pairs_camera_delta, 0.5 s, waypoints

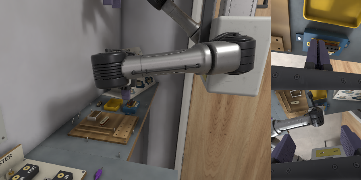R -99 -370 786, -3 95 31, 22 -30 93, 94. L -46 33 893, -3 95 30, 23 -29 93, 3. Base. Camera 381, 3 -95 -31

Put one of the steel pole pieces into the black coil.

R: position x=+0 y=+0 z=+0 | L: position x=+0 y=+3 z=+2 rotation rx=+0.2 ry=+0.0 rz=+0.0 grip=-3 | base forward=+0 left=+0 turn_left=+0.0
